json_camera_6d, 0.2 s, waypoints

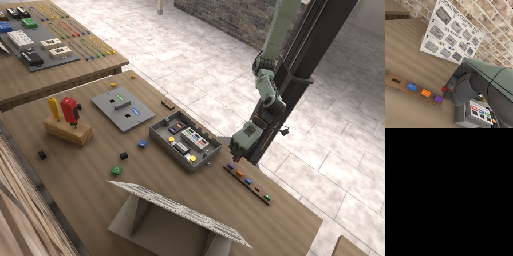R 195 126 957, -23 71 66, -75 31 -59, 0, tips 20 43 148, 22 70 149, 8 53 76, -13 51 67. Base. Camera 835, 17 -69 -71
{"arm": {"position": [0.195, 0.126, 0.957], "rotation": [0.626, 0.629, -0.461, -0.747, 0.312, -0.587], "gripper": 0.000, "thumb": [0.020, 0.043, 0.148], "index": [0.022, 0.070, 0.149], "middle": [0.008, 0.053, 0.076], "ring": [-0.013, 0.051, 0.067]}, "base": [0.000, 0.000, 0.000]}

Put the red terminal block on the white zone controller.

{"arm": {"position": [0.125, 0.071, 0.996], "rotation": [0.631, 0.628, -0.457, -0.742, 0.313, -0.593], "gripper": 0.000, "thumb": [0.021, 0.057, 0.143], "index": [0.023, 0.058, 0.145], "middle": [0.008, 0.052, 0.077], "ring": [-0.013, 0.051, 0.067]}, "base": [0.000, 0.000, 0.000]}
